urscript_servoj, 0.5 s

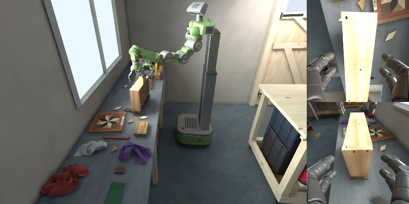R joints -36 23 41 47 66 -82 65, 532 332 1054, 9 85 -52, 99 -10 1, 100, tips 18 -58 147, 18 58 147, -18 58 146, -18 -58 147. L joints 38 56 36 24 66 -155 -157, 556 563 1101, 0 -1 -100, 99 -10 0, 102, tips 19 59 147, 18 -59 147, -18 -59 147, -18 59 147. Torso joints 725. Base. Camera 195 1941 1729, 14 -85 -51, -99 -14 -5
servoj([-0.6359, 0.3988, 0.7150, 0.8156, 1.1453, -1.4281, 1.1391]) # right
rq_move(53) # right
set_thumb([0.018, -0.058, 0.147]) # right
set_index([0.018, 0.058, 0.147]) # right
set_middle([-0.018, 0.058, 0.146]) # right
set_ring([-0.018, -0.058, 0.147]) # right
servoj([0.6587, 0.9699, 0.6279, 0.4172, 1.1604, -2.7062, -2.7472]) # left
rq_move(49) # left
set_thumb([0.019, 0.059, 0.147]) # left
set_index([0.018, -0.059, 0.147]) # left
set_middle([-0.018, -0.059, 0.147]) # left
set_ring([-0.018, 0.059, 0.147]) # left
set_torso([0.725])
set_base([0.000, 0.000, 0.0000])

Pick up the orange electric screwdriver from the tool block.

servoj([-0.6347, 0.3996, 0.7154, 0.8145, 1.1483, -1.4327, 1.1396]) # right
rq_move(52) # right
set_middle([-0.018, 0.058, 0.147]) # right
set_ring([-0.018, -0.057, 0.147]) # right
servoj([0.6589, 0.9927, 0.6499, 0.3784, 1.1767, -2.7243, -2.7310]) # left
rq_move(48) # left
set_thumb([0.019, 0.058, 0.147]) # left
set_index([0.018, -0.060, 0.146]) # left
set_ring([-0.018, 0.060, 0.147]) # left
